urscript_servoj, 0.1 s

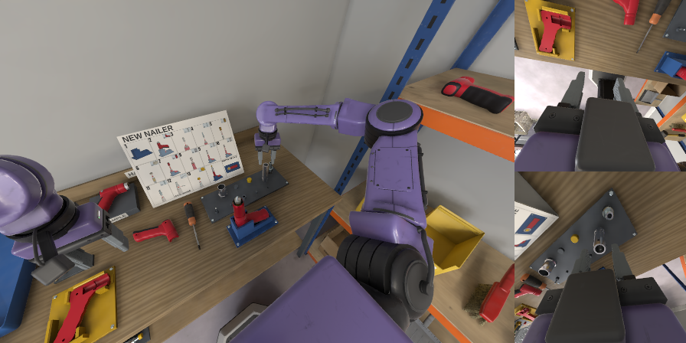R joints 130 55 38 89 -41 -89 77, 538 -381 132, 0 0 -100, -51 -86 0, 42. L joints 142 43 59 119 -25 -98 90, 399 142 252, 2 1 -100, -6 -100 -1, 56. Torso joints 704. Base. Head -34 46. Camera 116 -45 621, 57 -39 -72, -57 -82 0
servoj([2.2681, 0.9540, 0.6705, 1.5515, -0.7154, -1.5478, 1.3524]) # right
rq_move(142) # right
servoj([2.4823, 0.7557, 1.0380, 2.0773, -0.4427, -1.7154, 1.5694]) # left
rq_move(104) # left
set_torso([0.704])
set_base([0.000, 0.000, 0.0000])
set_head([-0.6006, 0.8034])

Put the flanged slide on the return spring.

servoj([2.2602, 0.9541, 0.6692, 1.5576, -0.7266, -1.5322, 1.3517]) # right
set_base([0.000, 0.000, -0.0001])
set_head([-0.5995, 0.8020])
